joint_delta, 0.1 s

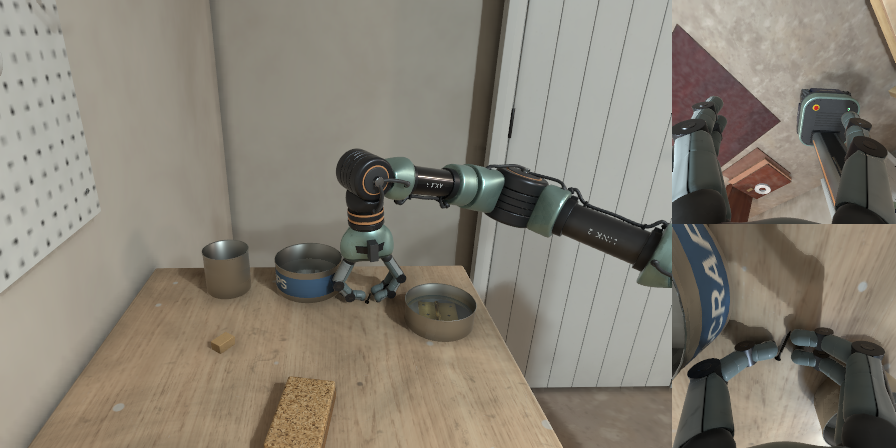R joints 11 100 72 -84 108 15, 354 -675 -1, -7 2 -100, -83 56 7, 12, tips 0 -15 128, 12 14 131, -12 14 130. L joints -5 143 116 -41 64 -73, 411 362 -4, 0 0 -100, 0 -100 0, 126, tips 0 75 145, 12 -74 147, -12 -74 147. Torso joints 425. Camera 900 -222 446, -66 -64 -39, -70 72 0

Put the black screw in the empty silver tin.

R496500499502500500495t500502501i500495500m500495500 L500501500501500500500
